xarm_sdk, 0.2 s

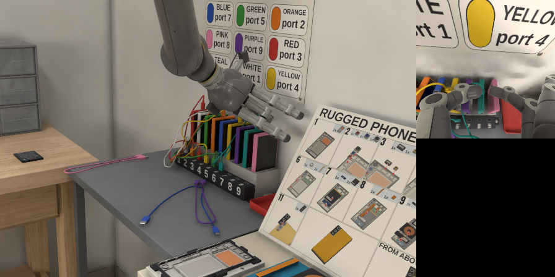R 758 -288 188, 72 -33 -61, -37 -93 6, 13, tips 0 -19 157, 30 123 159, 0 17 160, -30 120 161. Base. Camera -262 -811 473, 80 53 -29, 56 -83 4
arm.set_servo_cartesian([758.3, -288.0, 187.7, 174.8, -52.1, -17.9])
arm.set_gripper_position(74)
arm.move_thumb(0.0, -19.2, 156.7)
arm.move_index(30.3, 122.7, 158.9)
arm.move_middle(0.0, 17.3, 160.1)
arm.move_ring(-30.3, 120.0, 161.1)
base.move(0.0, 0.0, 0.0)

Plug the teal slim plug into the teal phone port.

arm.set_servo_cartesian([746.5, -283.5, 194.4, 174.8, -51.3, -16.1])
arm.set_gripper_position(97)
arm.move_thumb(0.0, -22.1, 158.6)
arm.move_index(30.3, 124.9, 156.6)
arm.move_middle(0.0, 17.7, 160.1)
arm.move_ring(-30.3, 125.3, 156.4)
base.move(0.1, 0.0, 0.0)
